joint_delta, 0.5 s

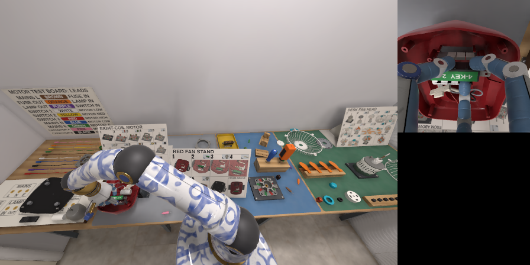R joints -52 52 15 75 -20 56 25, 351 483 911, 6 -5 -100, 67 74 0, 29, tips 0 -22 145, 17 8 143, -22 14 146. Torso joints 585. Base. Head -15 45. Camera 19 130 1612, 68 -18 -71, -26 -97 0

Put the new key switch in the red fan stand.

R497507497501497492504485t500504498i496500499m509493496 B500500500 E501500
